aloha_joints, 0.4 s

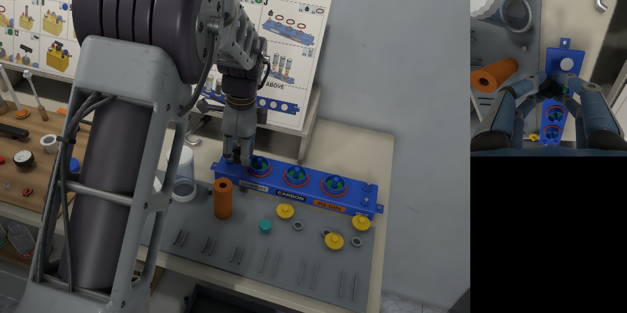R joints -2 39 93 0 47 -5, 896 18 99, 1 -1 -100, 99 12 1, 8, tips 19 -10 146, 18 14 145, -18 13 146, -18 -11 146. Torso joints 392. Camera 287 -162 748, 66 21 -72, 32 -95 2
[-0.032, 0.689, 1.618, -0.008, 0.829, -0.086, 0.06, 0.019, -0.010, 0.146, 0.018, 0.014, 0.145, -0.018, 0.013, 0.146, -0.018, -0.011, 0.146, 0.392]

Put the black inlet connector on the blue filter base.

[-0.042, 0.698, 1.593, -0.008, 0.842, -0.779, 0.00, 0.019, -0.003, 0.143, 0.018, 0.004, 0.142, -0.018, 0.001, 0.141, -0.018, -0.001, 0.142, 0.392]
